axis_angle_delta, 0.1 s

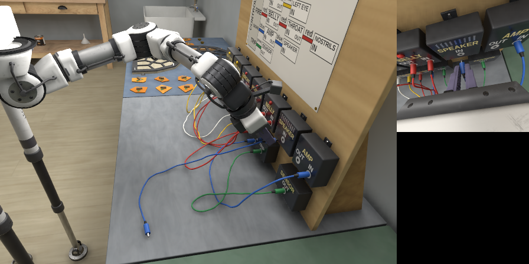R 870 -221 180, 65 0 -76, 1 -100 0, 11. Base. Camera 574 -711 574, 18 79 -58, 98 -19 5

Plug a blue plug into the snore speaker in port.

position: 1.0 -0.1 -0.1; gripper: 0.0
